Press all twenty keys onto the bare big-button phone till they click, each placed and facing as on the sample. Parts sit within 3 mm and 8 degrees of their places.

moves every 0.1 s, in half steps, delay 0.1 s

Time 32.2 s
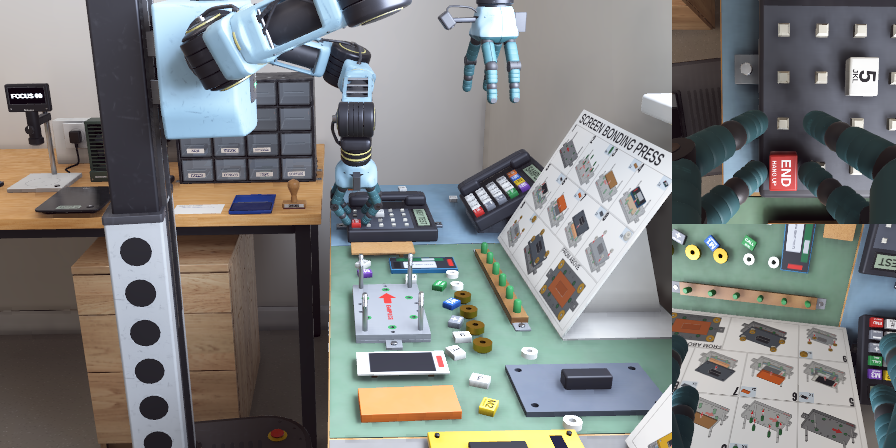C519 R564542543500600500487500599112t519434631i519566631m481566631r481434631e510499490 L509611590500595532600500500023t519520631i519481631m481480631r481518631e505543648

L498470509r500504501
L497446540504500499500r500502501e505458532
L497430577510500500500e503436559
L496438618516498500500r500499500e496420583
L496456643519498502500e485418596
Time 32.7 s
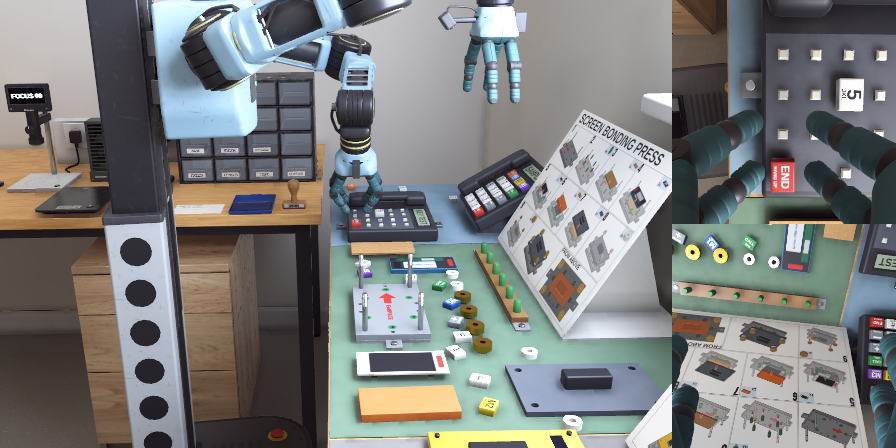C519 R564542543500600500487500599112t519434631i519566631m481566631r481434631e510499490 L509605595501594533600499500025t519521631i519480631m481480631r481522631e506537652

L497476657521498501500e472436601
L496486661523498503500e460452605
L496494663523498503500e451466601
L494498663523498503500
L496498663523498501500
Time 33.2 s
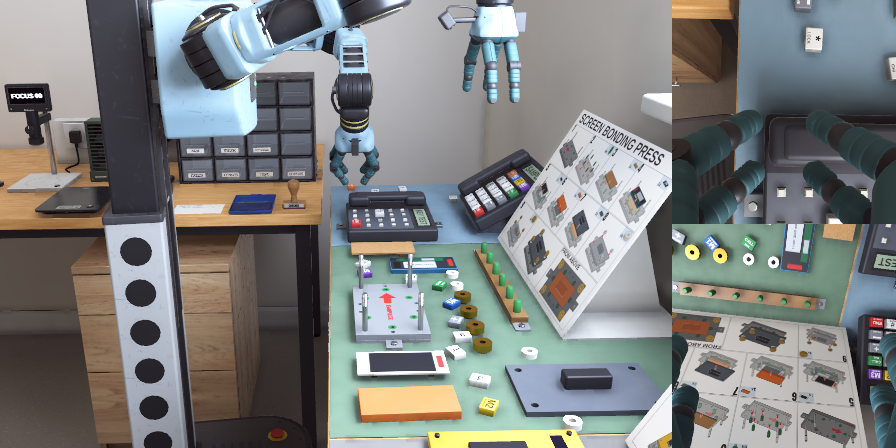C519 R564542543500600500487500599112t519434631i519566631m481566631r481434631e510499490 L509599629500589546600500501025t519521631i519480631m481480631r481521631e498524677

L496498663523498501500
L496500661525498501500
L496506661523498501500
L495522657523500501500
L495542649523500501500
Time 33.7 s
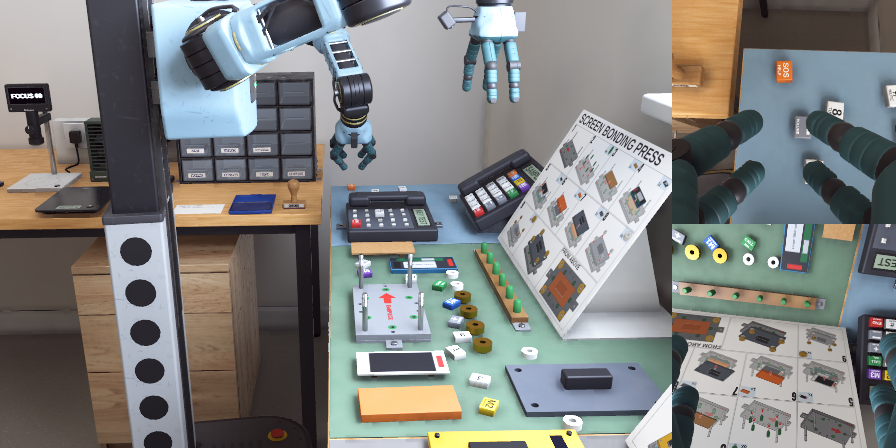C519 R564542544500600500487500599112t519434631i519566631m481566631r481434631e510499490 L509599662499581559600500503025t519521631i519480631m481480631r481521631e482521694

L495576620518500500500
L495600585515500501500e487550507
L497596548e501558496
L497572521
L497540507
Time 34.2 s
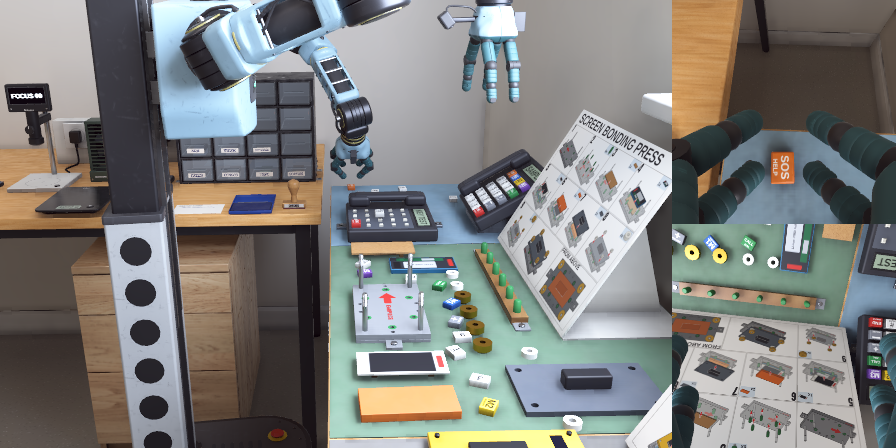C519 R564542544500600500487500599112t519434631i519566631m481566631r481434631e510499491 L509614682498574567600500503025t519521631i519479631m481480631r481521631e477529697

hold
hold
hold
hold
L496502499500498500500t500496500i500505500m500505500r500495500
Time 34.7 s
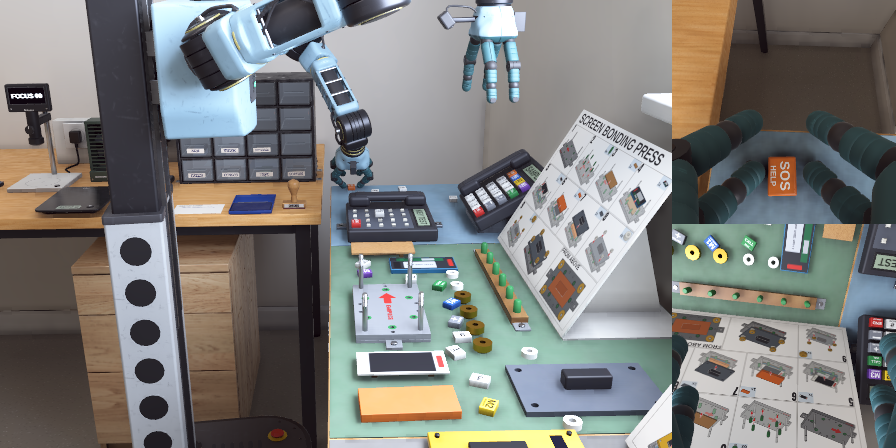C519 R564542544500600500487500599112t519434631i519566631m481566631r481434631e511499490 L509617682498574567600500503025t519521631i519479631m481480631r481521631e477530697

L495502497500494500500
Lt500496500i500505500
Lt500499500i500503499r500496499
Lt500498500i500504499m500503499r500495499
Lm500503499
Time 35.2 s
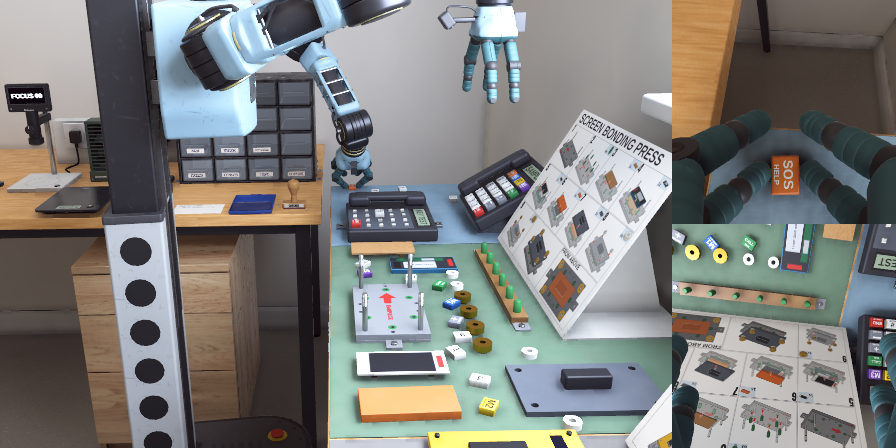C519 R564542544500600500487500599112t519434631i519566631m481566631r481434631e511499491 L509617682497574567600499505014t519516631i519486631m481484631r481518631e478531697

hold
Lr500495499
L496494501
L496484501
L502454491i500498501m500501501r500498500
L510416471
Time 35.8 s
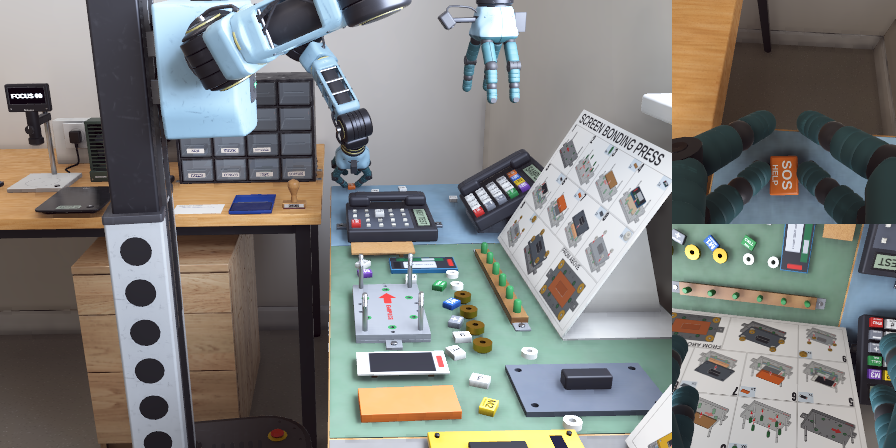C519 R564542544500600500487500599112t519434631i519566631m481566631r481434631e510499490 L508615682497574567600500505012t519515631i519487630m481484631r481516631e477530697

L522398442500502500500
L532406408m500502499
L545432381i500499500r500497499e585484433
L551458363500502502500m500503499e607482404
Re503500503 L555478356m500503499e614474378
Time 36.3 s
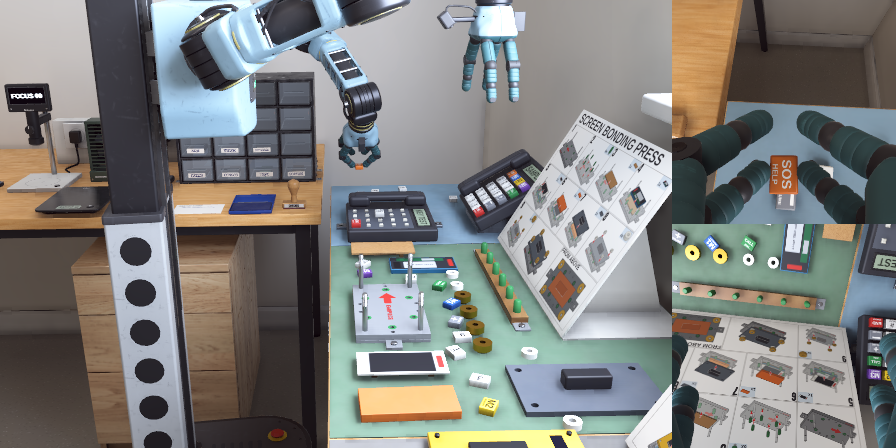C519 R564542544500600500487500599112t519434631i519566631m481566631r481434631e511499491 L515599664497574567600500504014t519515631i519485631m481484632r481516631e487525689

L555490352500504500500r500497499e603478366
L555496352e588480357
L555500352500504498500m500504499r500496499e573492350
L555506354e556506352
L555514354500504500500e541510347
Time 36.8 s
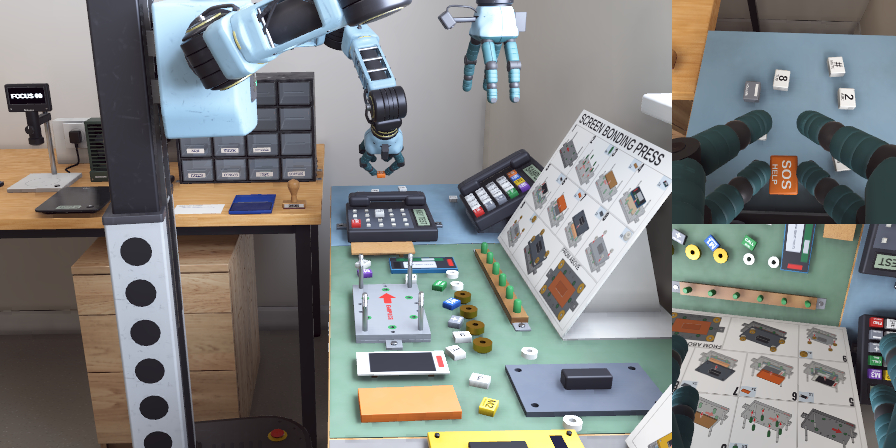C519 R564542543500600500487500599112t519434631i519566631m481566631r481434631e510499490 L527598634498573568600500502014t519515631i519485631m481484632r481516631e505522661

L548530368e525524357
L539550393498504498500m500504498r500496499e513540376
L525558429e503544413
L512550464m500505498
L504534489r500495499
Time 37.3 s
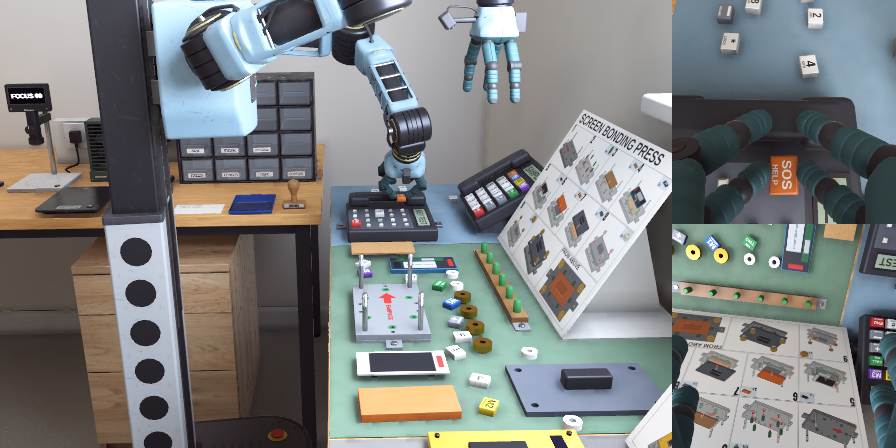C519 R564542543500600500487500599112t519434631i519566631m481566631r481434631e510499490 L535607613499573568600500501014t519515631i519485631m481484631r481516631e508528637

hold
hold
Lr500495498
hold
Lm500505499r500494498
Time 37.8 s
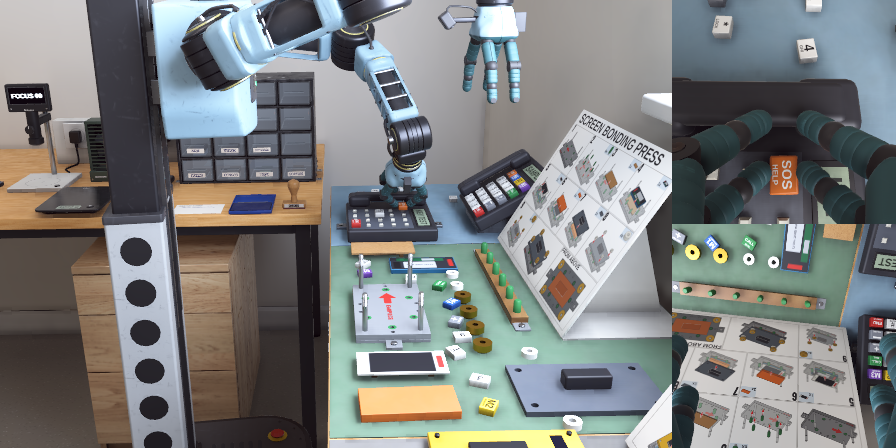C519 R564542543500600500487500599112t519434631i519566631m481566631r481434631e510499490 L535609613500574567600500500014t519515631i519485631m481484631r481516631e508529637

hold
Lt500505500i500494500m500500499r500500498
L498502502498502500500m500499499r500501498
L498506502496504501500i500495500m500498499r500502499
Lm500498499r500502499
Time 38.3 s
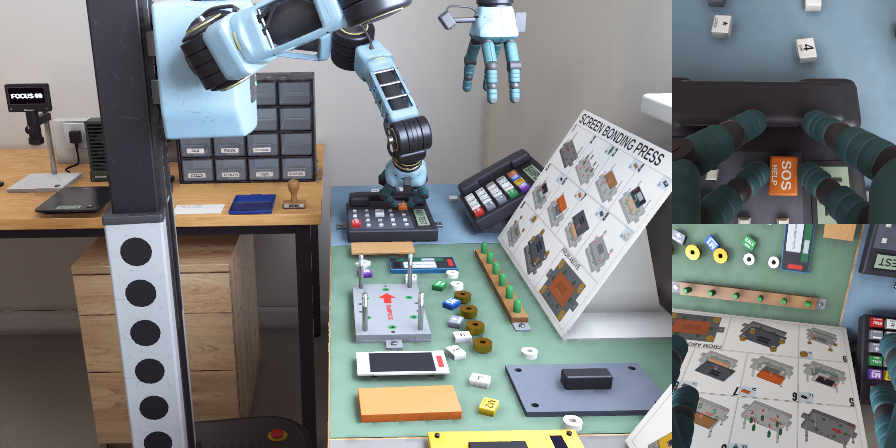C519 R564542543500600500487500599112t519434631i519566631m481566631r481434631e510499490 L535609613500574567600500500022t519519631i519481631m481483631r481517630e508529637

L498502502498504498500m500498500r500503500
L498500502m500498501r500503501
L498496502m500498501
L498486500
L501470506498500500500
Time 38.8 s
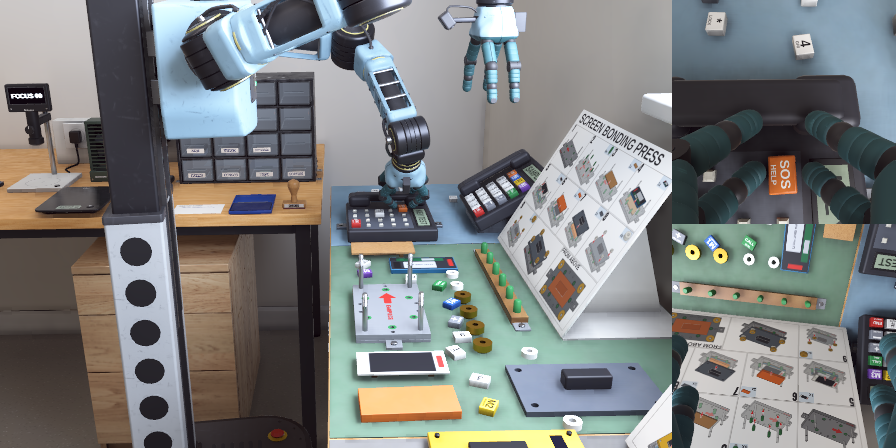C519 R564542543500600500487500599112t519434631i519566631m481566631r481434631e510499490 L535609613502575566600500498025t519520631i519479631m481480631r481520631e508529638

L522448532490502502500
L550434567482504502500
L576442600474506502500
L593462618467508501500
L601486627466510502500
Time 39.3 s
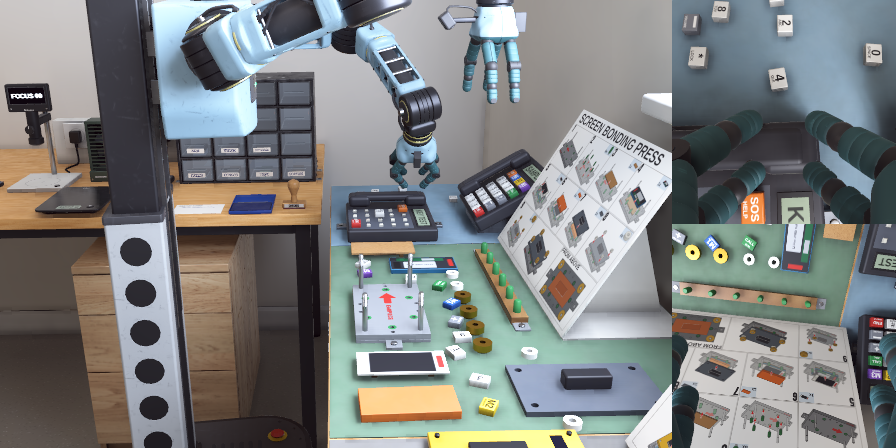C519 R564542543500600500487500599112t519434631i519566631m481566631r481434631e510499490 L546599626502583556600501495025t519520631i519479631m481480631r481521631e507520653

L603502628465510500500
L600522625467510501500
L595544618469508501500
L577578595475508499500
L553602570482506500500
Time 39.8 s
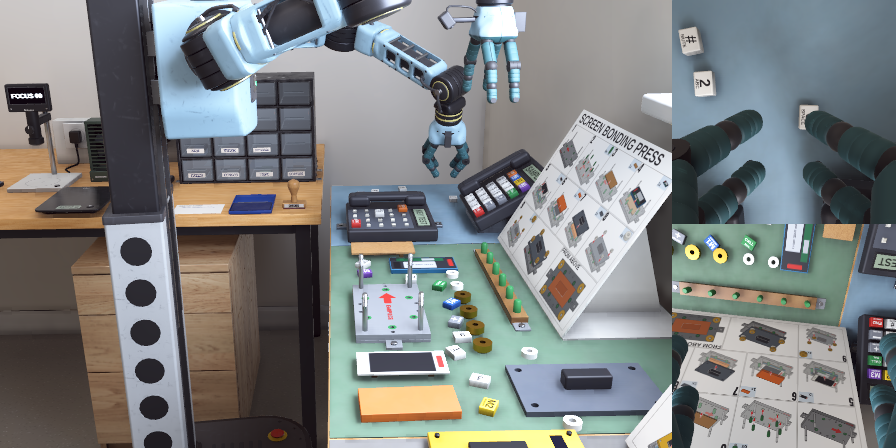C519 R564542544500600500487500599112t519434631i519566631m481566631r481434631e510499490 L566605649503594535599501489025t519520631i519479631m481480631r481521631e503525667

L527598539489504498500
L510574518
L500542502
L498518498
hold
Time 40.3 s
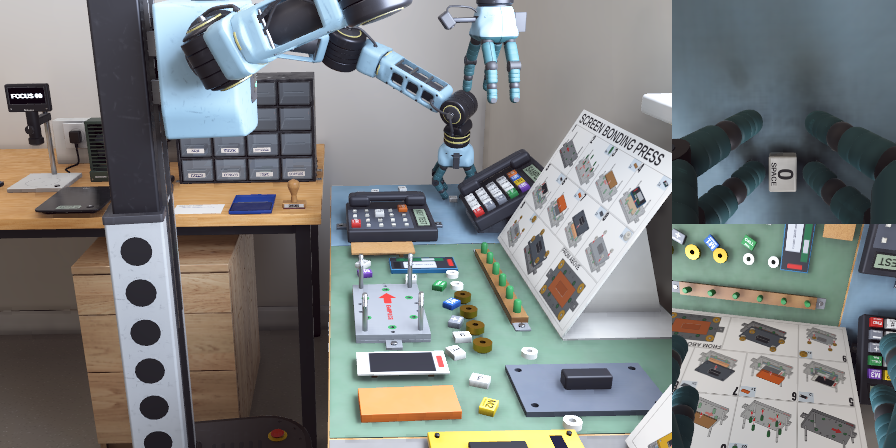C519 R564542544500600500487500599112t519434631i519566631m481566631r481434631e510499490 L570619654504595531599500487025t519520631i519479631m481480631r481520631e503534664

hold
hold
Lt500496500i500505500m500505500r500495500
L496500499
Lt500496500i500505500
Li500504499m500504499r500497499
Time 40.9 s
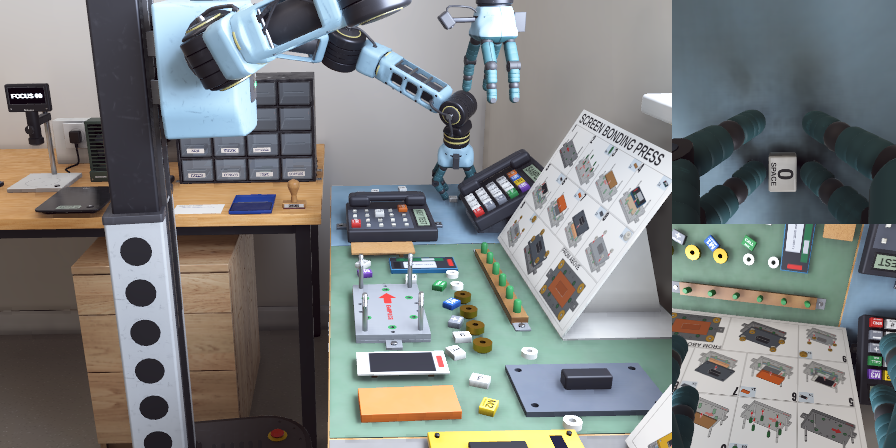C519 R564542544500600500487500599112t519434631i519566631m481566631r481434631e510499490 L570619654504595531599500487018t519517631i519483631m481482631r481517631e503534664

Li500503499m500504499r500497499
Lt500499500i500503499m500504499r500497499
L498500498
hold
L498494498
L498482498
L488454492
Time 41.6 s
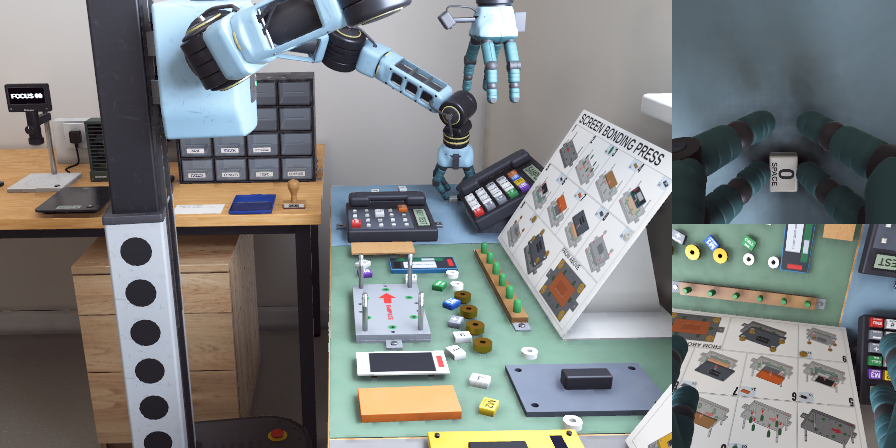C519 R564542544500600500487500599112t519434631i519566631m481566631r481434631e510499490 L570618654504595531599500487012t519515631i519487630m481484631r481516631e503533664

L473414481500498500500
L446396461500496500500
L416404437500494500500
L391432418500494502500e484446530
L376460407500492502500e489460517
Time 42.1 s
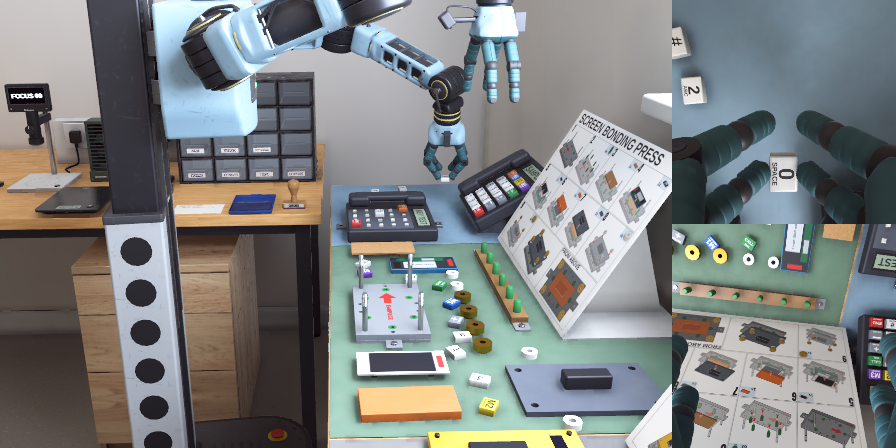C519 R564542544500600500487500599112t519434631i519566631m481566631r481434631e510499490 L559602645505595531599499489012t519515631i519487630m481484631r481516631e500521673

L369480403500492502500
L366492399500490502500
L366498399
L366500399499492504500
L366506399499492504500
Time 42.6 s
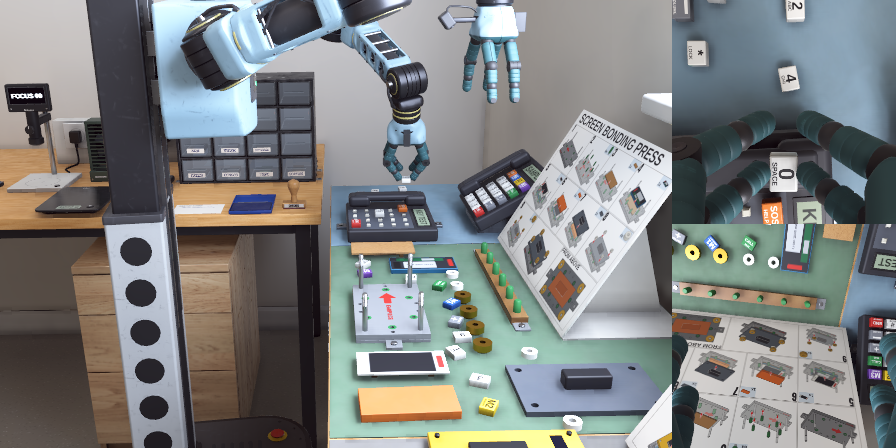C519 R564542544500600500487500599112t519434631i519566631m481566631r481434631e510499490 L536599627503595531600498494012t519515631i519487630m481484631r481516631e500518673

L368512399498490502500
L381528408500492502500e529522436
L401550424500494502500
L431560450500496502500
L461552472
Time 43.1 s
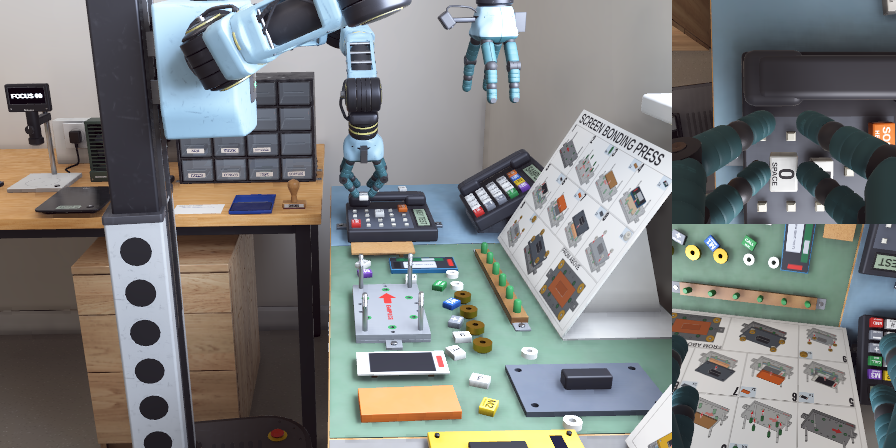C519 R564542543500600500487500599112t519434631i519566631m481566631r481434631e510499490 L511606608501595532600499499012t519515631i519487630m481484631r481516631e505523660

L483532489498498500500
L493516497
hold
hold
hold
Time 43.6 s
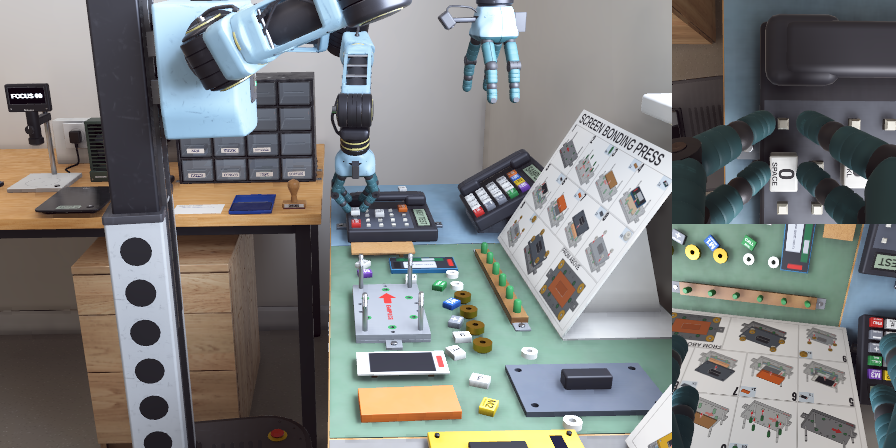C519 R564542543500600500487500599112t519434631i519566631m481566631r481434631e510499490 L509610607500595531600500500012t519515631i519487630m481484631r481516631e506525658

L498504500
L496506501t500502500i500498500m500501499r500499500
L496506501502500500500t500506500i500493501m500496500r500504500
Lt500508500i500490501m500493500r500507500
Lm500493500r500507500
L498498500i500494500
